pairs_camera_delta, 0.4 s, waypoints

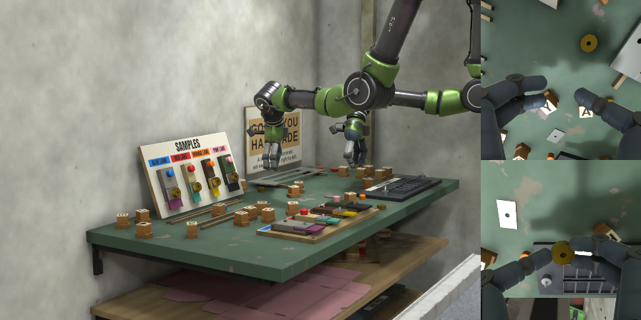R 349 23 2103, 1 99 16, 49 -14 86, 17, tips 0 -17 128, 12 17 130, -12 17 130. L 101 31 2090, -2 99 13, 27 -12 95, 29, tips 0 23 130, 12 -23 131, -12 -23 131. Base. Camera 435, -1 -99 -16

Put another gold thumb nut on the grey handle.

R: position x=+0 y=+0 z=+0 grip=-15 thumb thumb_x=+0 thumb_y=+5 thumb_z=-2 index index_x=+0 index_y=-3 index_z=-1 middle middle_x=+0 middle_y=-4 middle_z=-2 | L: position x=-35 y=+13 z=+53 rotation rx=-1.5 ry=-42.2 rz=-8.5 grip=-1 thumb thumb_x=+0 thumb_y=+0 thumb_z=+0 index index_x=+0 index_y=+0 index_z=+0 middle middle_x=+0 middle_y=+0 middle_z=+0 | base forward=+0 left=+0 turn_left=+0.0
